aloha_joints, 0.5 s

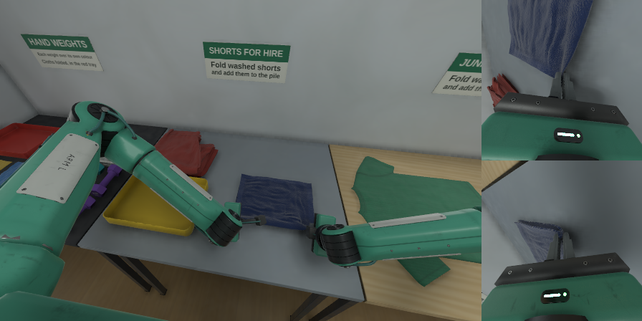R joints 84 44 -125 128 -162 69 22, 496 -181 828, 61 4 -79, -79 4 -61, 7. L joints 90 22 -131 122 -154 72 37, 501 81 826, 61 -4 -79, -79 -4 -61, 4. Torso joints 656. Base. Head 9 43. Camera 137 12 1452, 72 11 -69, 15 -99 0
[1.571, 0.384, -2.281, 2.136, -2.682, 1.253, 0.649, 0.04, 1.458, 0.762, -2.183, 2.234, -2.822, 1.207, 0.381, 0.06, 0.656, 0.000, 0.000, 0.000, 0.149, 0.753]

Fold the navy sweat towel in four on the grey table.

[1.569, 0.384, -2.281, 2.139, -2.683, 1.257, 0.650, 0.14, 1.456, 0.761, -2.182, 2.236, -2.821, 1.209, 0.381, 0.18, 0.656, 0.000, 0.000, 0.000, 0.149, 0.754]
